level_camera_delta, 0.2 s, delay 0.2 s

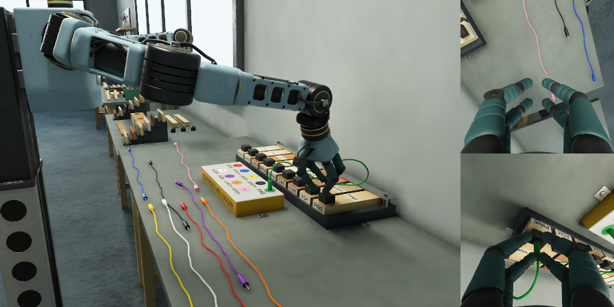R 213 315 857, 23 94 26, -76 0 64, 14, tips 19 -15 131, 19 15 131, -19 9 130, -19 -8 129. L -179 191 1504, -1 100 -9, -100 0 9, 13, tips 19 15 131, 19 -15 131, -19 -15 131, -19 16 131. Base. Camera 419, 0 27 96, 100 2 0

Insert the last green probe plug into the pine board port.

R500514500499500502501t500500501i500500500m498490496r500509497 L502500500500500500500t500500500i500499500m500500501r500500501 B500500500
